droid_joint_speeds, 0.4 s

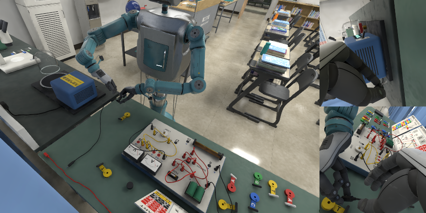R joints 77 23 -76 67 111 -64 -45, 519 -35 218, -18 15 -97, 17 98 12, 25, tips 15 27 124, 23 67 126, 7 67 125. L joints 40 30 -63 100 53 -30 -76, 491 -5 130, 77 -28 -57, 34 94 0, 1, tips 15 -35 124, 16 -58 126, 7 -44 67. Torso joints 378. Base. Camera 1007 557 793, -64 -35 -68, -54 84 8

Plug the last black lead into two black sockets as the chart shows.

[-0.06, -0.06, -0.09, -0.05, 0.01, 0.13, -0.06, 0.74, 0.000, 0.000, 0.000, 0.000, 0.000, 0.000, 0.000, 0.000, 0.000, 0.00, 0.00, 0.00, 0.01, 0.00, -0.01, 0.01, 0.99, 0.000, 0.000, 0.000, 0.000, 0.000, 0.000, 0.000, 0.000, 0.000, -0.002, 0.000, 0.000, 0.000]
